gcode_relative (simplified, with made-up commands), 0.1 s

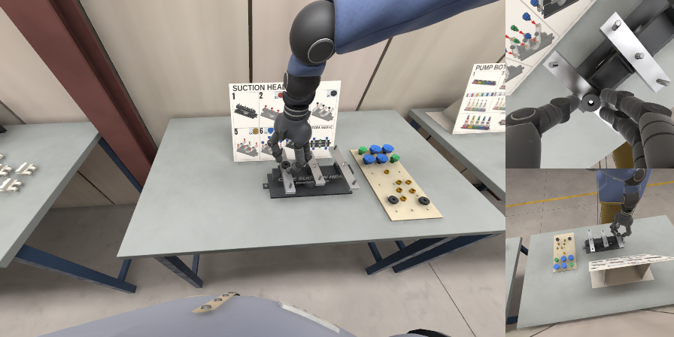R 558 -33 132, 0 0 -100, -57 -82 0, 30, tips 0 -27 177, 15 25 178, -15 26 179. Base. Camera 133 8 575, 65 10 -76, 16 -99 0

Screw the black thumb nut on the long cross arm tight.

G91 G1 X-1.0 Y0.4 Z0.3 A0.0 B0.0 C10.3 S30.2
